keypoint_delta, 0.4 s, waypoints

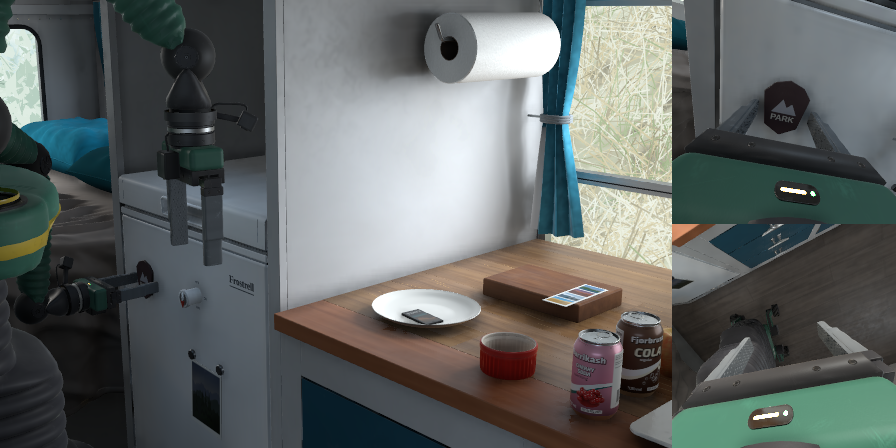R -196 321 1170, 0 100 0, 52 0 -85, 110. L -446 612 1910, 75 0 66, 66 0 -75, 85. Base. Camera 1307, 0 24 97, 100 0 0

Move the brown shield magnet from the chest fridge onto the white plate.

R500500500 L500500501474499530527500470 B500500500
